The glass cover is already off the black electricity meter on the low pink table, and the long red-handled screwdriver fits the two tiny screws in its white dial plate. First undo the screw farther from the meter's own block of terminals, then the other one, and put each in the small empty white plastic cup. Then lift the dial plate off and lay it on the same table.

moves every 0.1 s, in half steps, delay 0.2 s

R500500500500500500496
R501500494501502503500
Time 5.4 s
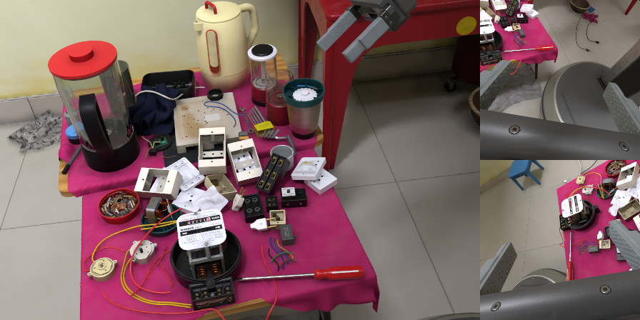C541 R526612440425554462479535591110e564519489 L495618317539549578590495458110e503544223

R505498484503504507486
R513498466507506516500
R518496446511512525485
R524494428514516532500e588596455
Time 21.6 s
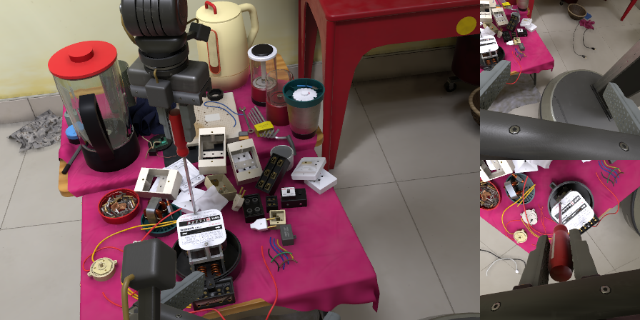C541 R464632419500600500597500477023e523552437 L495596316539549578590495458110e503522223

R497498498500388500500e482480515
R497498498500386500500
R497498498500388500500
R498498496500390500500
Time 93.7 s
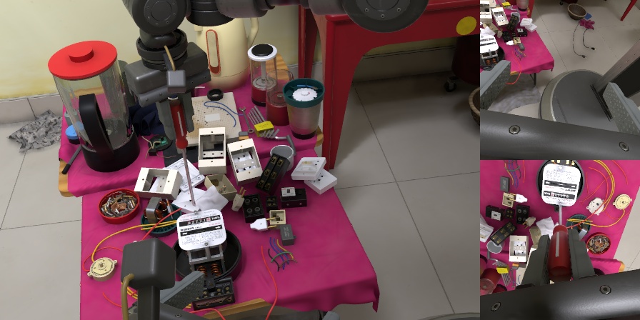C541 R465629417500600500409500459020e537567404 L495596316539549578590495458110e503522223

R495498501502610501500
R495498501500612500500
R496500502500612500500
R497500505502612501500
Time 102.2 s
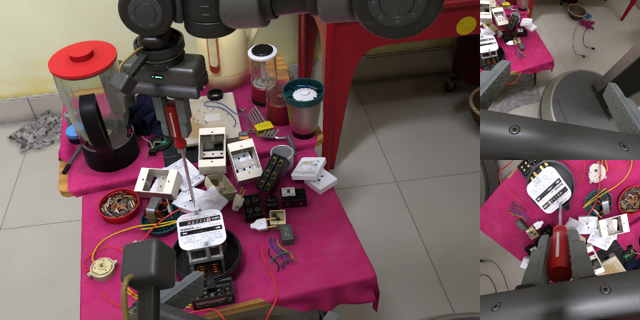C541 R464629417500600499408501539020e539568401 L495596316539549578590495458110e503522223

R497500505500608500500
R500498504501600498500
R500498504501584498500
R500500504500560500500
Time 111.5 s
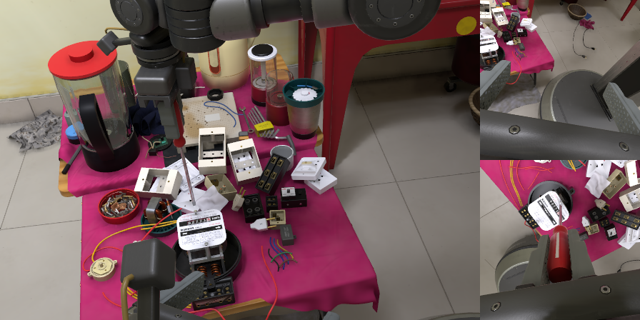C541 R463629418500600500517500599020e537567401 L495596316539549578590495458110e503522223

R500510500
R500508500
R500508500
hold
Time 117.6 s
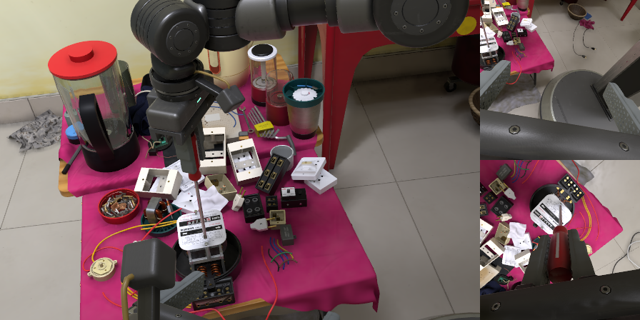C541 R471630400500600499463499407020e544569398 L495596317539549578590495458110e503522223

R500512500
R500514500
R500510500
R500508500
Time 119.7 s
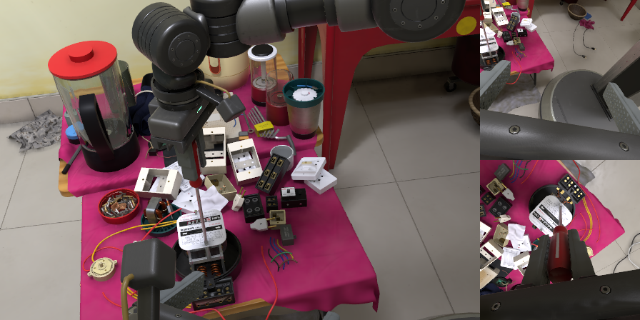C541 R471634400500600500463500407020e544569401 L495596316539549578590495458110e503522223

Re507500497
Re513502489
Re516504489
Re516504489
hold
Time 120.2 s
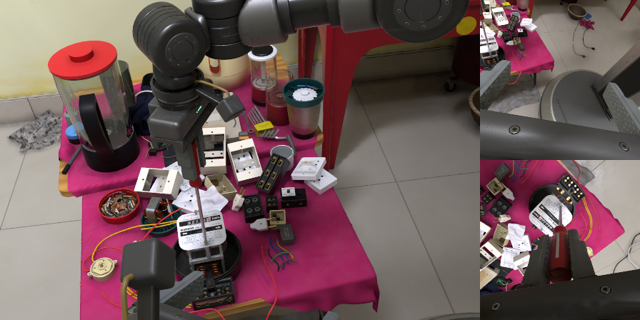C541 R471634400500600500463500407020e545569400 L495596317539549578590495458110e503522223

Re508502491
hold
Re505500491
hold
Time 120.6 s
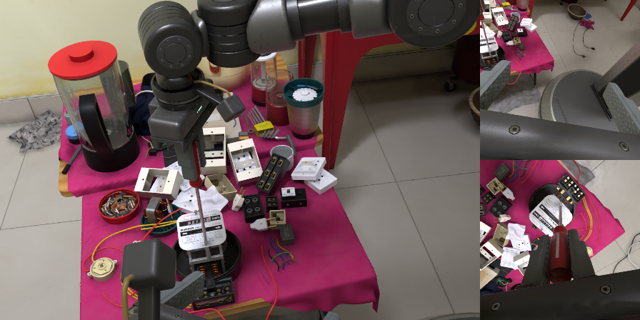C541 R471634400500600499463500407020e547570398 L495596316539549578590495458110e503522223

Re500500493
hold
R501500498500468500500
R501500503500422500500
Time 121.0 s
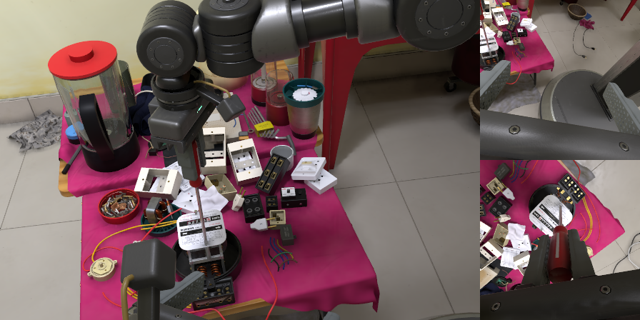C541 R471634400500600499463499407020e548570396 L495596316539549578590495458110e503522223

R502500504500394500500
R501502505500386500500
R500502504503386499500
R497500505501388498500e492500505
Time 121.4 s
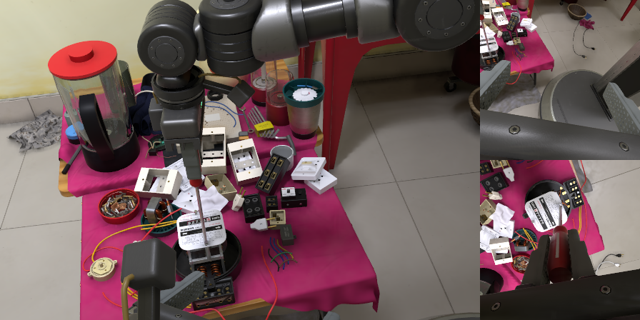C541 R471634400500600499510499400020e548570397 L495596316539549578590495458110e503522223

R495500504498388499500
R496500502500386500500
R495500504500388500500
R493500503500386500500
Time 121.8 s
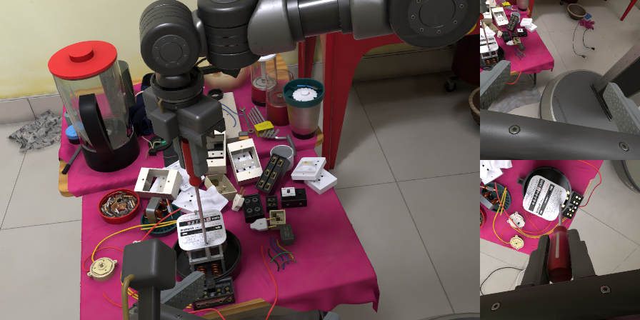C541 R471634401500600500582500442020e547570399 L495596316539549578590495458110e503522223

R495500501500388500500
R496500500500390500500
R495500497501390498500
R495500497501386498500
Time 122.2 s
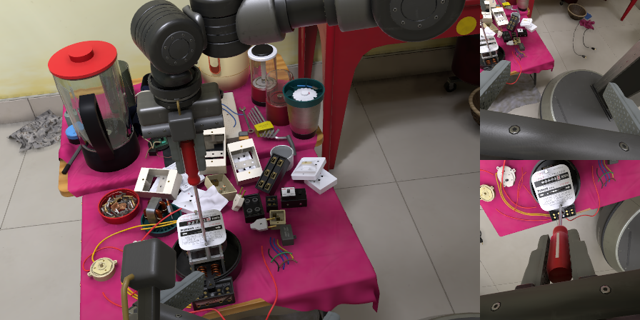C541 R469634402500600500597500523020e543569402 L495596316539549578590495458110e503522223

R497500498498386499500
R498500496498388499500
R498500496500410500500e476486532
R499500497500438500500
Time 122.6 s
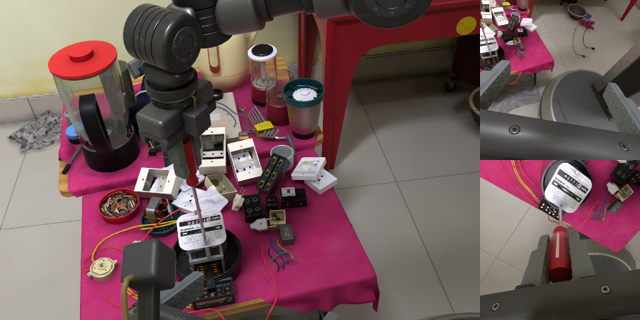C541 R468634401500600500548500588020e537567408 L495596316539549578590495458110e503522223

R501500498500468500500
R500498500500488500500
R500494500
R500488500500502500500e502506480
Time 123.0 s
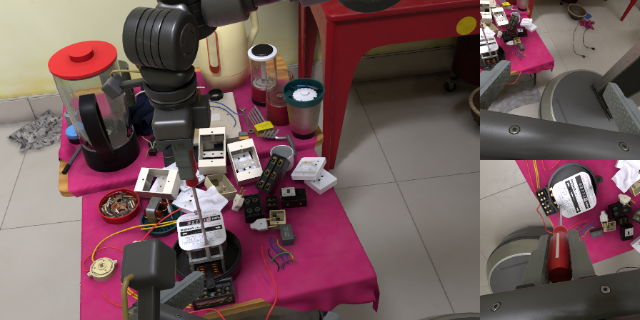C541 R468634400500600500500500600020e533564414 L495596316539549578590495458110e503522223

R500486500500534500500e516512458
R501488503500578500500e526516448
R502490504500606500500e533514452
R504492505503614499500e533512464
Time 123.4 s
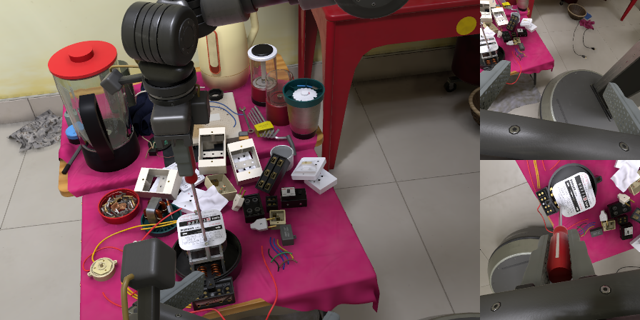C541 R468632400500600500508500600020e534565409 L495596317539549578590495458110e503522223

R505494503503612499500e532510475
R505496503500612500500
R505498503500610500500
R504498500502610501500
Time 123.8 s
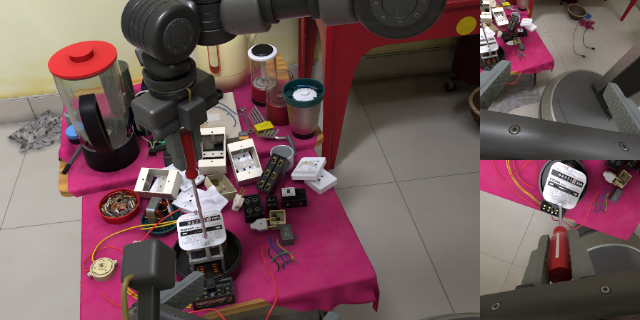C541 R469630401500600500578500563020e540568401 L495596316539549578590495458110e503522223

R505498499502612501500
R505500499500612500500
R505500499500612500500
R505500496500610500500
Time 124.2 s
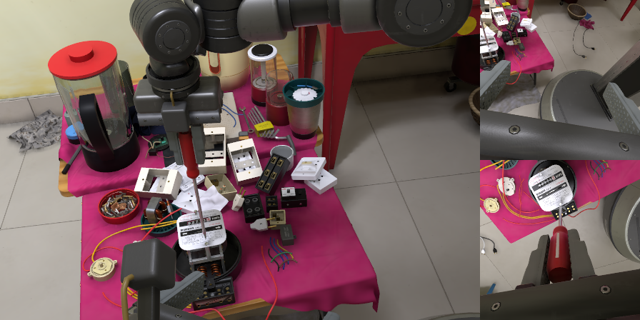C541 R470630401500600500599500484020e545569398 L495596316539549578590495458110e503522223

R503498495500610500500
R503500495500612500500
R500500496502610501500
R500500496500610500500
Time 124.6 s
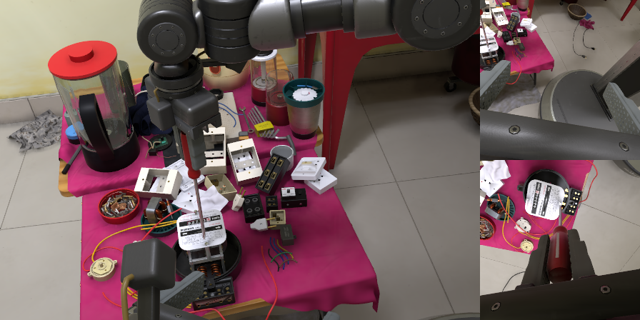C541 R471630401500600500554499416020e548570397 L495596316539549578590495458110e503522223

R500498496500610500500
R499498495500612500500
R496500495500612500500
R495500497500610500500
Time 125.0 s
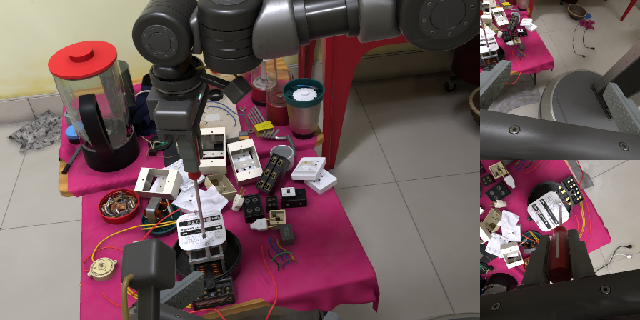C541 R471630400500600500475500403020e548570397 L495596316539549578590495458110e503522223

R495498497500612500500
R497498498500610500500
R496500500500612500500
R496500500500612500500
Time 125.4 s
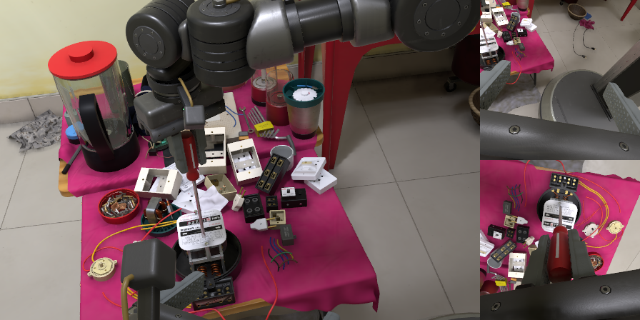C541 R470630399500600500411500454020e545569396 L495596316539549578590495458110e503522223

R495500501501612498500
R495500501501610498500
R495498504500612500500e472492485
R497498505500610500500e485496491
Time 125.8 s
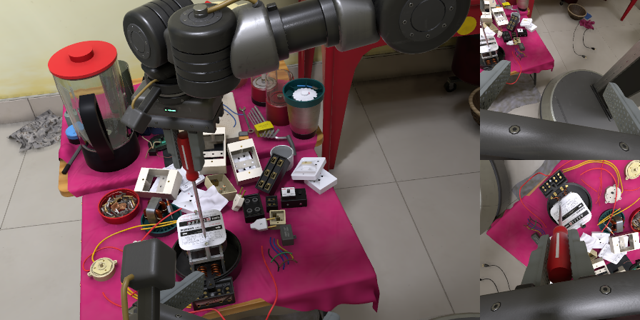C541 R469630399500600500407500535020e539568393 L495596316539549578590495458110e503522223

R500500504500602500500e492498498
R498500503500590500500e496500500
R498498503500570500500e499500502
R499498502500544500500
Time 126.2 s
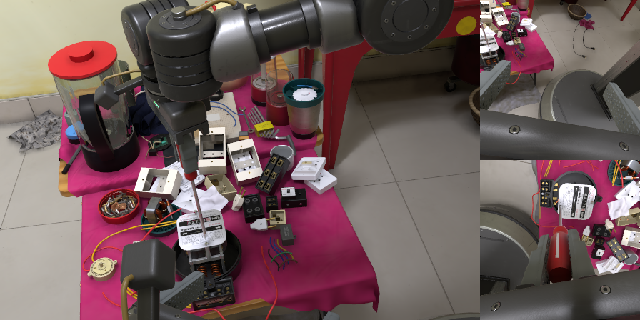C541 R468630400500600500462500592020e535567391 L495596316539549578590495458110e503522223

R502500501500522500500e503500502
R502500501500508500500
hold
hold
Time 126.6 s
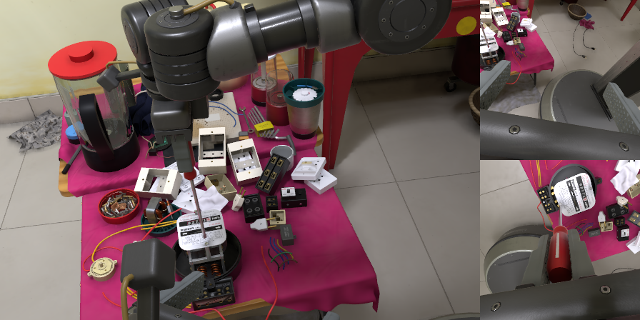C541 R468630400500600500498500600020e535567391 L495596316539549578590495458110e503522223

R499506497500490500500
R498512496500482500500
R499514497500486500500
R500510500
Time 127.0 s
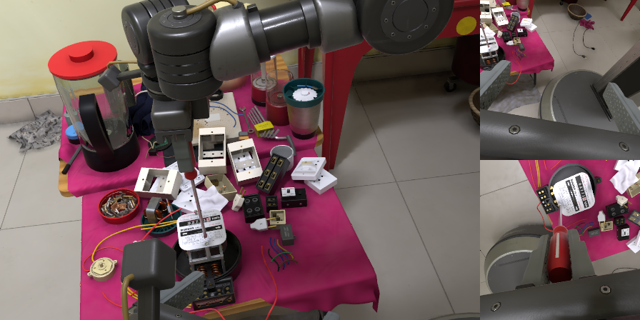C541 R468631400500600500496500600020e535567391 L495596317539549578590495458110e503522223

R500508500
R500508500
hold
hold
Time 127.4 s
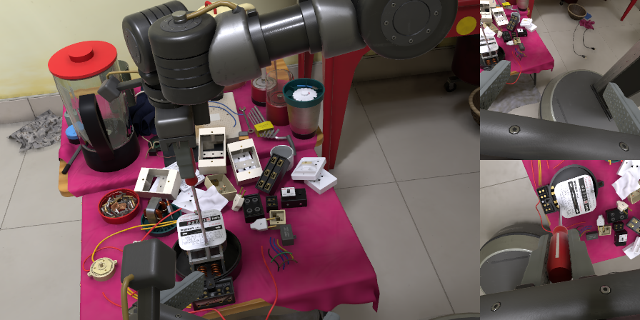C541 R468633400500600500490500599020e536566388 L495596316539549578590495458110e503522223

hold
hold
R501498503
R501496503
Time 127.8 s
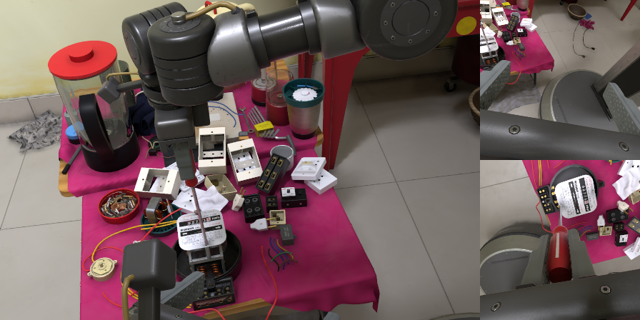C541 R468633400500600500490500599020e535566387 L495596316539549578590495458110e503522223

hold
hold
R500502500
R500506500
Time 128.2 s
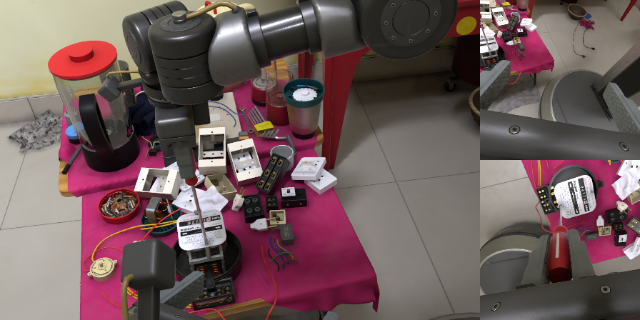C541 R468633400500600500490500599020e536567388 L495596317539549578590495458110e503522223

hold
hold
hold
hold
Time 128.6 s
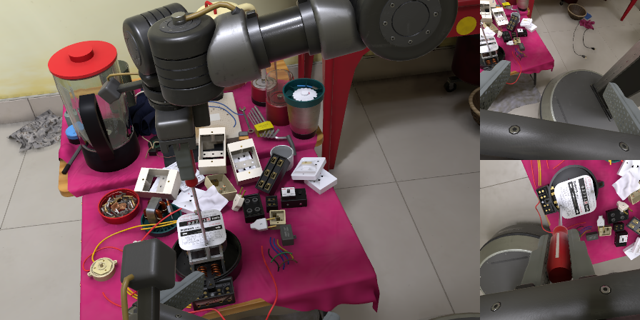C541 R468634400500600500490500599020e535566387 L495596316539549578590495458110e503522223

hold
hold
hold
Re486494485
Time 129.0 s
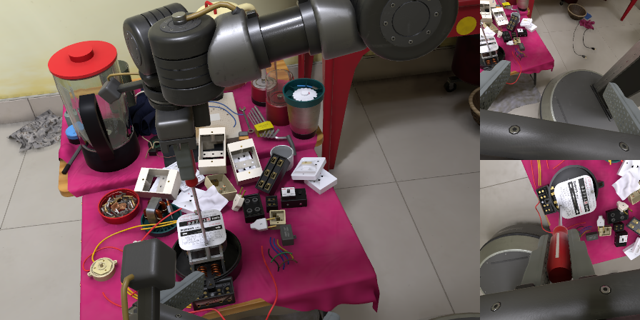C541 R468634400500600500490500599020e535566387 L495596316539549578590495458110e503522223

Re477490472
R500500500502496501500e479490473
R501500498502462501500e502502501
R500500496500416500500
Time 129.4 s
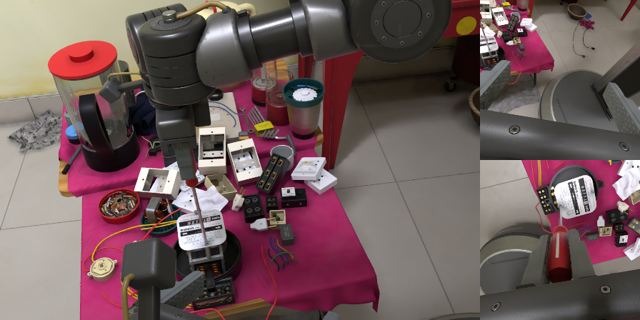C541 R468634400500600499490500599020e533565384 L495596316539549578590495458110e503522223

R503502495500392500500
R505502496500386500500
R507500497500384500500
R508500495500382500500
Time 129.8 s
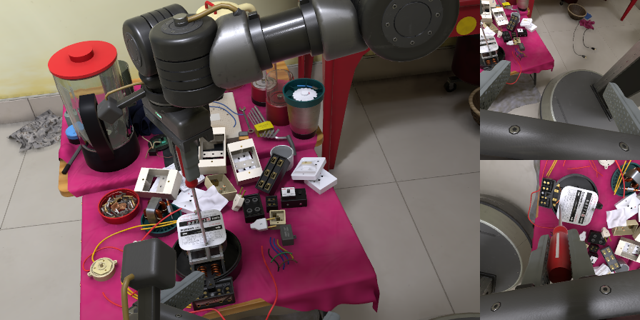C541 R468634399500600500434500575020e536567387 L495596317539549578590495458110e503522223

R507502497500384500500
R507500497500386500500
R506500501498386499500
R505500503498386499500
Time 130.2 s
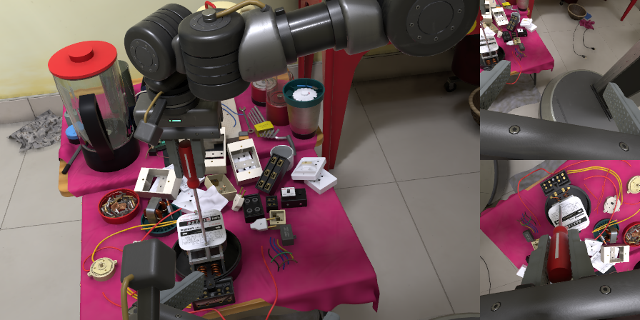C541 R470634398500600501400500497020e543569393 L495596316539549578590495458110e503522223

R507500504499384502500
R507500504499386502500
R504500505500388500500
R502500504501386498500
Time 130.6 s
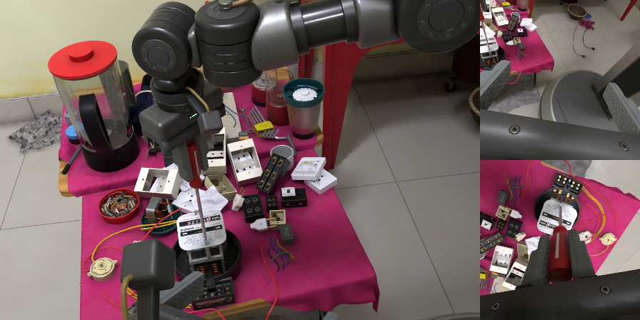C541 R471634399500600500437500422020e548570396 L495596316539549578590495458110e503522223

R500500507500386500500
R500500507500386500500
R499500506500384500500
R497500505500386500500
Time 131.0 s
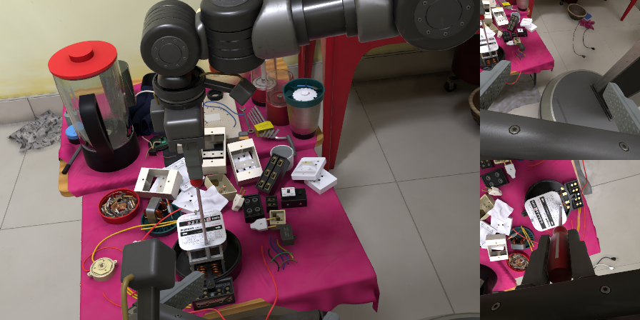C541 R471634400500600500517500402020e549570397 L495596316539549578590495458110e503522223

R495500504500386500500
R495500504500384500500
R493500503500386500500
R495500501500384500500
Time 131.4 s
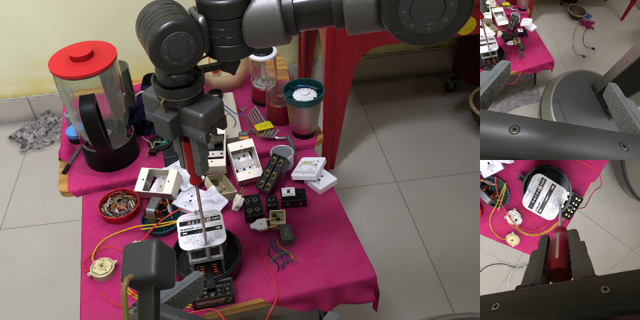C541 R471634401500600500586500449020e546569400 L495596316539549578590495458110e503522223

R493500500502386501500
R494500499500386500500
R494500499500386500500
R495500497500386500500
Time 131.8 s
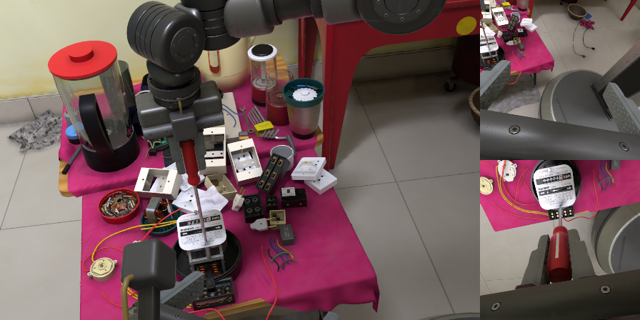C541 R469634401500600500595500532020e540568405 L495596316539549578590495458110e503522223

R496500495500386500500
R498500496500388500500
R499500497500410500500
R499500497500440500500
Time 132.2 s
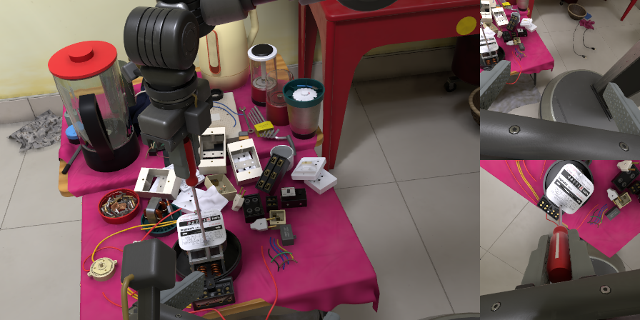C541 R468634401500600500537500593020e532564414 L495596316539549578590495458110e503522223

R499500497501468498500
hold
R500494500
R500488500500504500500
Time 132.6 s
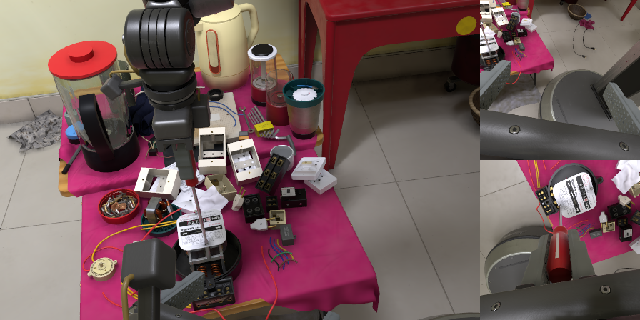C541 R468634400500600500498500600020e528561421 L495596316539549578590495458110e503522223

R499486502501538503500
R498488503501582503500e525522447
R501490503500606500500e543532409
R507492504501612498500e550530409
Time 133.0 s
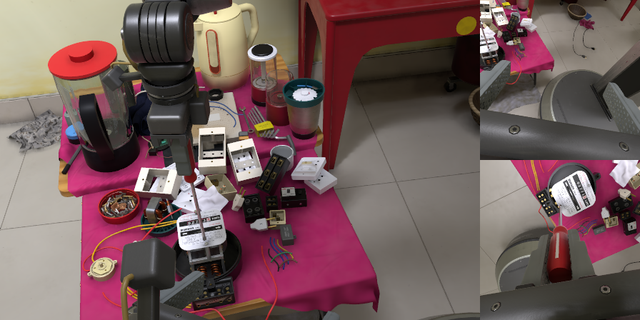C541 R468632401499600500518500598020e528561420 L495596317539549578590495458110e503522223

R511494504501612498500e546522439
R509496505502612501500e539514465
R507498504502612501500e534510478
R506500501500610500500e531508484
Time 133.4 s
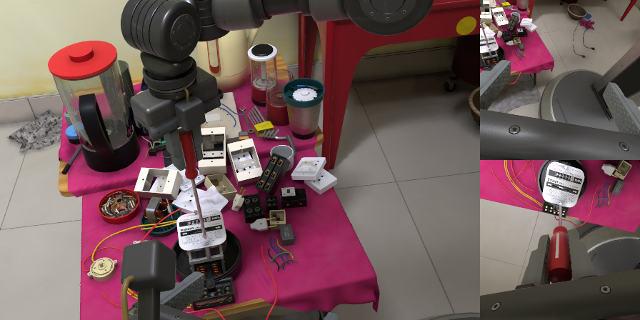C541 R469630401500600500585500553020e537567403 L495596316539549578590495458110e503522223

R505500499500612500500
R504498498500610500500
R507498497500612500500
R505498496502612501500
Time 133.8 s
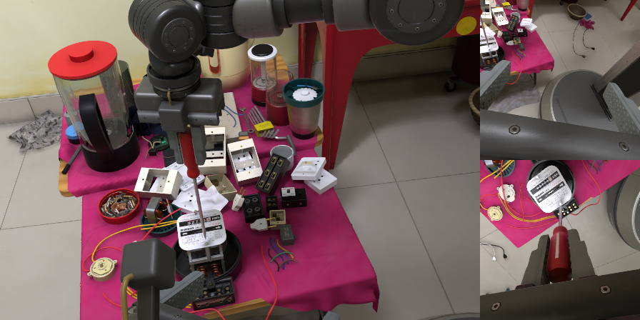C541 R470630402500600500596500472020e543569399 L495596316539549578590495458110e503522223

R503500495501610498500
R502500497500612500500
R501500494500610500500
R501500494502612501500
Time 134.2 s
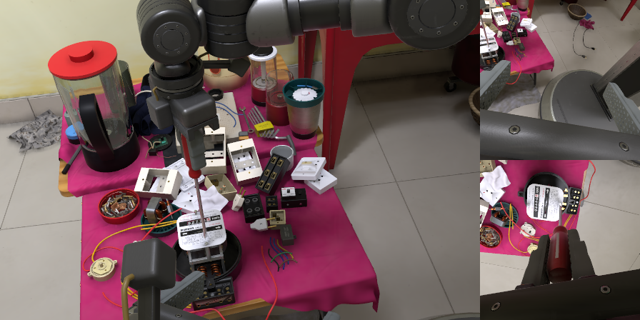C541 R471630401501600500543499410020e547570397 L495596316539549578590495458110e503522223

R500498493502612501500
R499500495500612500500
R496500495500610500500
R496500495500610500500
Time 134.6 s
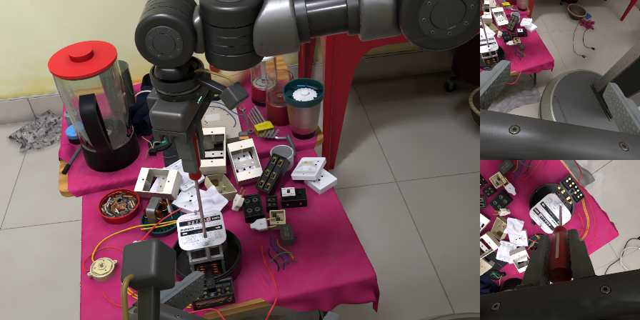C541 R471630399500600500462500408020e549570397 L495596316539549578590495458110e503522223

R495498497500610500500
R494498499500610500500
R493498500502610501500
R495500501502612501500
